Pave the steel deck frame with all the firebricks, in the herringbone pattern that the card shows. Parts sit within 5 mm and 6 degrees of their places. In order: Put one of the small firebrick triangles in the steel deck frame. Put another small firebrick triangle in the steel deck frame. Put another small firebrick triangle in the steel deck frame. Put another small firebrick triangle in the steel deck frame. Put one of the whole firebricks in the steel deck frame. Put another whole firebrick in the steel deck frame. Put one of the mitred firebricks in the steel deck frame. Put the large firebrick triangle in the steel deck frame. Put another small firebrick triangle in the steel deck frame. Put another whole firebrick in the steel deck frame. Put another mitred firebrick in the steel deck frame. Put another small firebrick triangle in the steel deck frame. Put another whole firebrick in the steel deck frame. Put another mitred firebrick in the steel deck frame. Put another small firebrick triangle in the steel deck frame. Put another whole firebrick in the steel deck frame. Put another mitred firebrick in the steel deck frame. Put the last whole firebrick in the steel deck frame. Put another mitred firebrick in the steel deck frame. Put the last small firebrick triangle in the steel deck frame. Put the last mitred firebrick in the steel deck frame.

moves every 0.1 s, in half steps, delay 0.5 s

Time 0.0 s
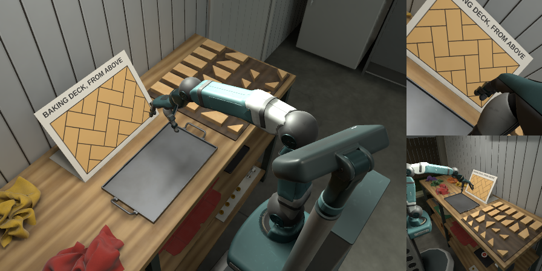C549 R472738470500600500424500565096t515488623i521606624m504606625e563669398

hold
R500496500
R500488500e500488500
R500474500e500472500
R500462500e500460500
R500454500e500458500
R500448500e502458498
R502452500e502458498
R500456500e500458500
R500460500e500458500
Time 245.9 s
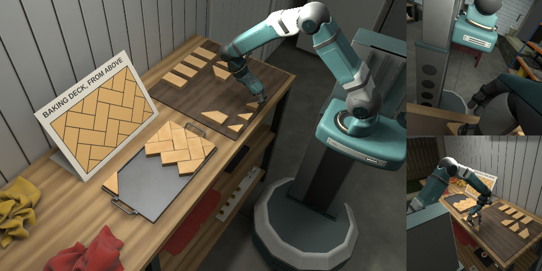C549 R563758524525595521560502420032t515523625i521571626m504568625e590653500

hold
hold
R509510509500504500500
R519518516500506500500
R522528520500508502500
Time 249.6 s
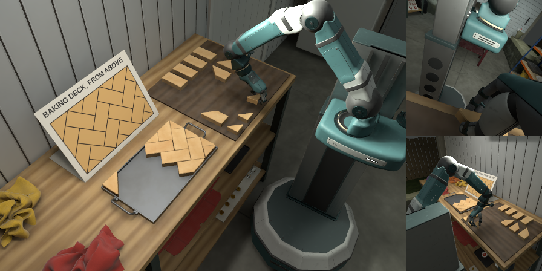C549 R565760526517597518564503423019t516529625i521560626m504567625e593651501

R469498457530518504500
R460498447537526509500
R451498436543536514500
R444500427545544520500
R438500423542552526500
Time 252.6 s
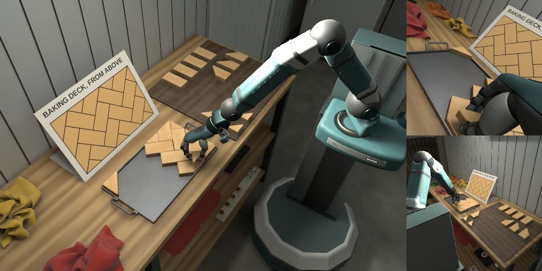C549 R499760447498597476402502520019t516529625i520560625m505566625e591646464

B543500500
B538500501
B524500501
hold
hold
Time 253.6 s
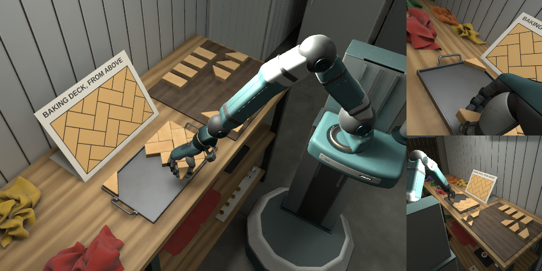C549 R489760429498597477402502519019t516529625i520560625m505566625e580646447

R498526502502498498500
R498532502
R500532502
R500530500
R500528500
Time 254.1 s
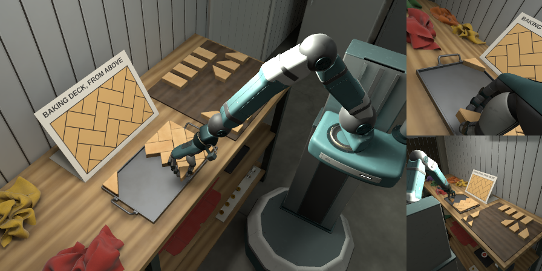C549 R489760430497597476402502519019t516529625i520560625m505566625e580646447

R500522500
R500514502
R500506500
R500502500
hold
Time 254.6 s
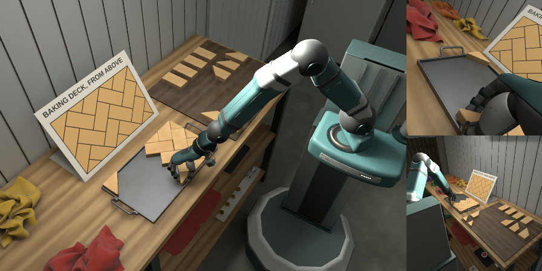C549 R489769430499597477402503518019t516529625i520560625m505566625e575650447

hold
Rt501510497i500494498m500496498
Rt500503499i500498499m500499499
Rt500499500i500501500m500501500
Rt500497500i500503500m500503500
Rt500495500i500505500m500505500
Rt500493500i500511500m500507501
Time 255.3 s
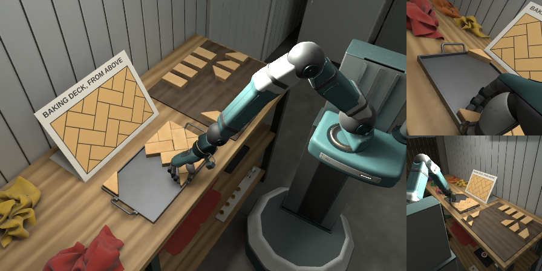C549 R489772430499597477402503519019t516529625i520560625m505566625e573652447

Rt499494500i500509500m500503501
Rt499498500i500505500m500499501
R500498500
R500486500t500501500
R500472502
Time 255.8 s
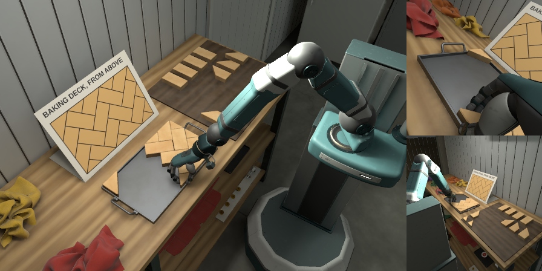C549 R489772430499597477402503518025t516526624i521563625m505569624e573652447

R503462512500502500500
R506458523500504498500
R507464535500506498500
R507476539500508500500
R504488526
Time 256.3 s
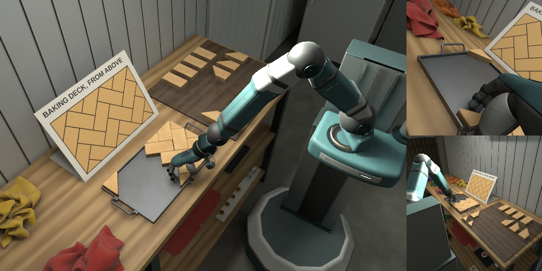C549 R488771430498597477402503518035t515522625i521572625m505571626e574651447

hold
hold
hold
R497500518500506500500t500489500i500511500m499512500
R495500538498510502500t500481500i500519500m499519500
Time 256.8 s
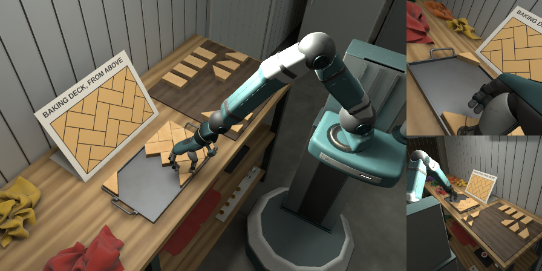C549 R490761437498597477403503523034t515522624i521571625m505571626e580646450

R489500565496518504500
R485498587494524505500
R481498605494530505500
R482498617493532507500t500499500
R480498623493532507500
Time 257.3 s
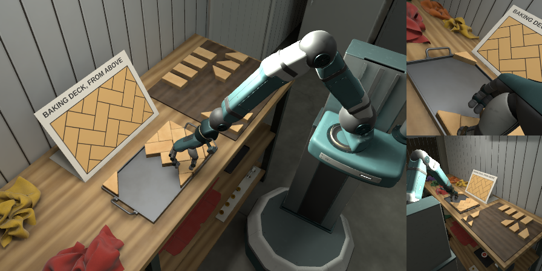C549 R490761439497597477403503525038t515520625i521574625m504573626e580645451

R480496625493532509500
R480498623493532509500
R482498625493532509500
R482498625495530510500
R482498625495528510500
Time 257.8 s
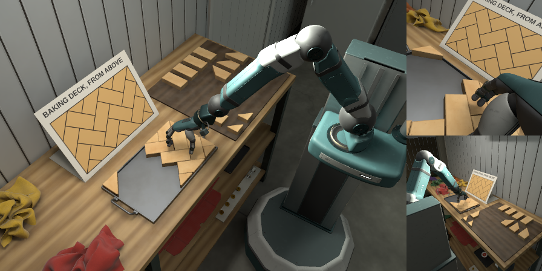C549 R486761462487596474411501546072t515503625i521590625m504590626e579647459

R480498623495528510500
R482498623495528510500
R482498623495526512500
R482498623495526512500
R482498623495524512500
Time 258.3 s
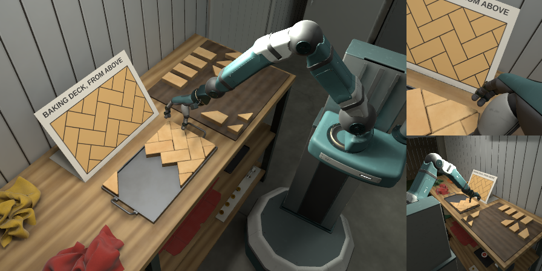C549 R480760494472592474429498570072t515503625i521590625m504590626e577651471

R482498621497524512500
R485498611497522510500
R486500599497518510500
R490500575499514508500
R494500550500508506500
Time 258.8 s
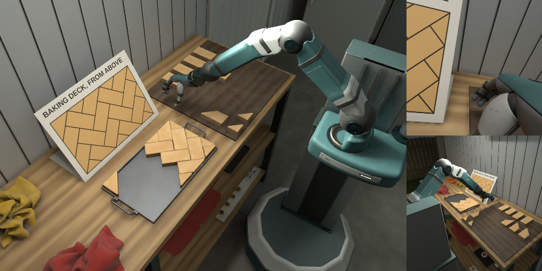C549 R474759526457588478448497586072t515503625i521590625m504590626e574659484

R498498526
R501498510500502502500
hold
R500500500500500500500
R500500500
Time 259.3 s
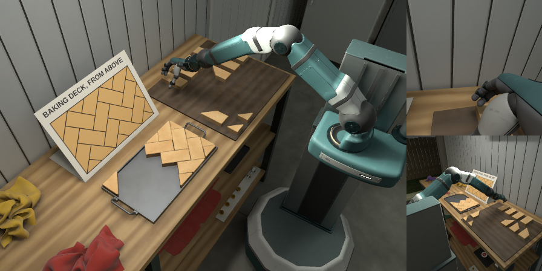C549 R469759553447583483465496594072t515503625i521590625m504590626e571670494

B500500499
B503500490
B508500473
R500500500 B513499455
R500500500 B516499443
R502500502 B517499441
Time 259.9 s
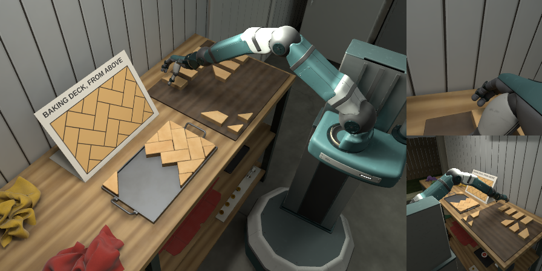C549 R469759556445582484467496594072t515503625i521590625m504590626e571671496

B515499445
B512499457
R500500500 B507500474
B503500487
R500500500 B500500482
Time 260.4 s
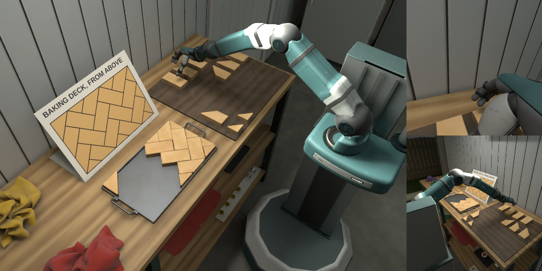C549 R480759575444582492481496598072t515503625i521590625m504590626e572671500

B500500466
B500500450
B500500445
R500498500 B500500451
B500500467
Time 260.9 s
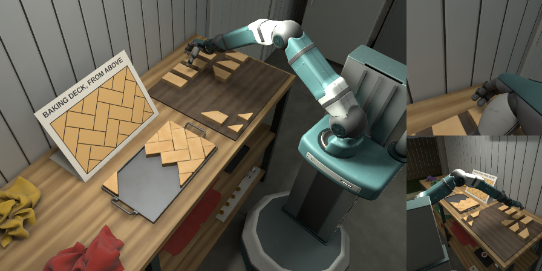C549 R491759589443582499492496600072t515503625i521590625m504590626e574671504

B500500486
R498500496
R498500498
hold
hold
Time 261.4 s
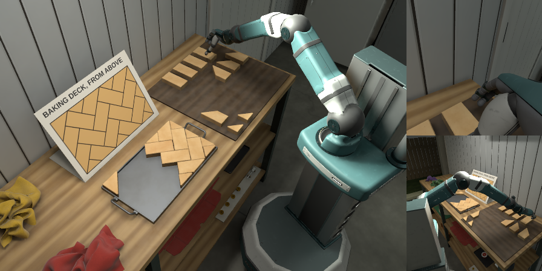C549 R516759612444582509509496599072t515503625i521590625m504590626e583671513

R498502500
R486512501500498500500
R474524504500496500500
R474536504
R484540501500498500500
R494540500
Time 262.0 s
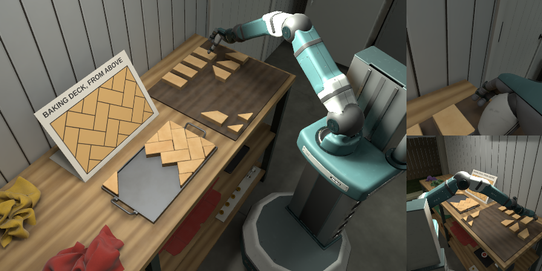C549 R518759613444582509511496599072t515503625i521590625m504590626e584671514

R498536500500498498500
R498526502501492490500
R498512504500486480500
R498502506500476470500
R497500508499468462500
